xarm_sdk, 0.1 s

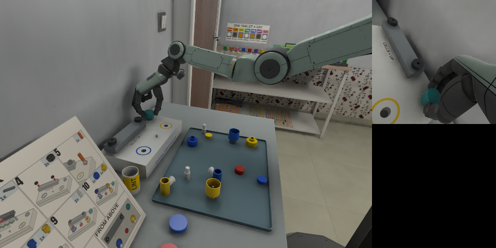R 824 -217 888, 0 0 -100, 94 33 0, 33, tips 19 30 149, 31 81 150, 8 82 150, -13 52 67. Base. Camera 581 572 1291, 10 -87 -49, -99 -13 4
arm.set_servo_cartesian([824.5, -217.4, 888.0, 179.8, 0.0, 109.4])
arm.set_gripper_position(241)
arm.move_thumb(19.2, 30.1, 148.8)
arm.move_index(30.9, 81.2, 149.7)
arm.move_middle(7.7, 82.3, 149.9)
arm.move_ring(-13.3, 51.6, 67.2)
base.move(0.0, 0.0, 0.0)

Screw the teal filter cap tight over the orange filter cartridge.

arm.set_servo_cartesian([824.5, -217.5, 886.8, 179.8, 0.0, 105.9])
arm.set_gripper_position(129)
arm.move_thumb(20.2, 39.1, 146.8)
arm.move_index(29.9, 75.2, 147.7)
arm.move_middle(7.7, 79.6, 149.2)
arm.move_ring(-13.3, 51.7, 67.1)
